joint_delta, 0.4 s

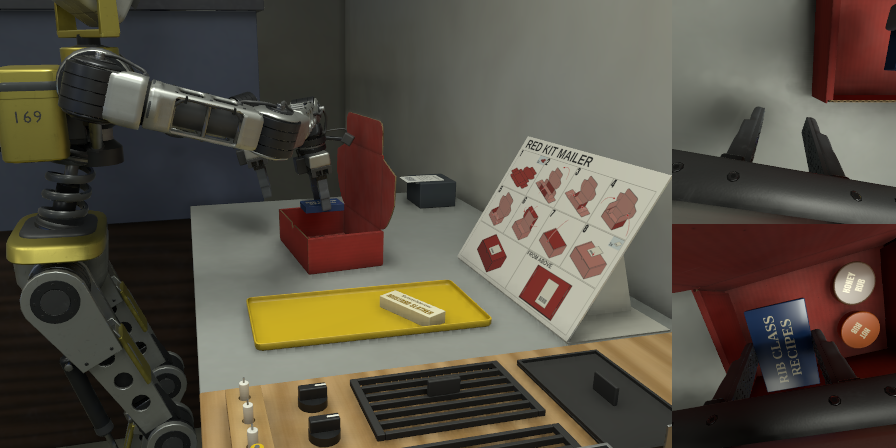R joints 73 3 -81 72 63 -89 69, 501 39 110, 17 -1 -99, -2 -100 0, 57. L joints 50 48 -59 123 57 -94 51, 401 176 114, 23 -4 -97, -21 -98 -1, 42. Torso joints 419. Base. Camera 106 -1294 465, 29 91 -28, 95 -31 -1

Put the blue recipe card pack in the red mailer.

R444443474390457581452495 L499501500500501501500500
